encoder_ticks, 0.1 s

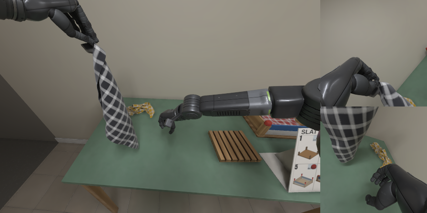R joints 105 24 -116 101 75 -36 41, 476 11 181, 0 0 -100, 68 74 0, 36, tips 15 21 124, 21 72 126, 4 72 125, -12 73 121, -28 75 109. L joints 93 59 -35 111 79 -79 27, 447 242 579, 52 -23 -82, -75 33 -57, 0, tips 15 -43 123, 21 -52 126, 3 -46 124, -12 -47 121, -27 -48 109. Torso joints 392. Base. Head 5 38. Camera 78 10 636, 78 7 -62, 9 -100 0
3247,2321,725,3202,2903,1635,2515,36,15,21,124,21,72,126,4,72,125,-12,73,121,-28,75,109,3108,2720,1646,3313,2947,1149,2352,0,15,-43,123,21,-52,126,3,-46,124,-12,-47,121,-27,-48,109,392,0,0,2048,2106,2481

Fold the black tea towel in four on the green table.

3247,2321,725,3201,2903,1635,2514,36,15,21,124,21,73,126,4,73,125,-12,74,121,-28,75,109,3108,2720,1646,3313,2947,1149,2352,0,20,-73,105,19,-29,115,5,-37,119,-12,-48,122,-27,-49,109,392,0,0,2048,2107,2481
